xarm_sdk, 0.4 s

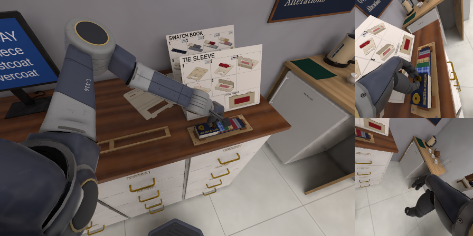R 252 -452 239, 0 0 -100, 99 -17 0, 63, tips 15 8 124, 24 85 125, 6 86 125, -10 40 66, -21 39 60. L 548 30 76, 5 -2 -100, -91 42 -5, 16, tips 15 -31 124, 24 -62 125, 6 -63 126, -10 -40 66, -22 -39 60. Base. Head 21 50. Camera 106 27 604, 60 23 -77, 36 -93 0
right.set_servo_cartesian([251.5, -452.0, 239.1, -179.8, 0.2, 80.2])
right.set_gripper_position(554)
right.move_thumb(14.8, 8.0, 124.5)
right.move_index(23.8, 85.4, 125.2)
right.move_middle(6.1, 85.7, 125.3)
right.move_ring(-9.7, 40.2, 65.9)
right.move_little(-20.9, 38.9, 59.7)
left.set_servo_cartesian([548.5, 29.8, 75.7, -177.0, 0.4, -114.9])
left.set_gripper_position(143)
left.move_thumb(14.9, -31.2, 124.1)
left.move_index(23.8, -62.1, 125.2)
left.move_middle(6.4, -62.6, 125.7)
left.move_ring(-9.6, -40.2, 65.9)
left.move_little(-21.6, -39.2, 59.7)
base.move(0.0, 0.0, 0.0)
head.move(21.0, 50.1)

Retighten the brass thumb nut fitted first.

right.set_servo_cartesian([251.4, -451.9, 238.9, -179.8, 0.2, 80.2])
right.set_gripper_position(552)
right.move_thumb(14.8, 7.5, 124.5)
right.move_index(23.8, 85.9, 125.2)
right.move_middle(6.6, 85.7, 125.3)
right.move_ring(-9.7, 40.1, 65.9)
right.move_little(-20.6, 38.9, 59.8)
left.set_servo_cartesian([548.2, 29.8, 75.9, -177.0, 0.0, -86.7])
left.set_gripper_position(15)
left.move_thumb(16.2, -44.1, 120.6)
left.move_index(22.6, -55.4, 123.8)
left.move_middle(6.4, -55.2, 123.4)
left.move_ring(-9.6, -40.2, 63.7)
left.move_little(-21.4, -39.1, 58.3)
base.move(0.0, -0.1, 0.0)
head.move(21.1, 50.0)
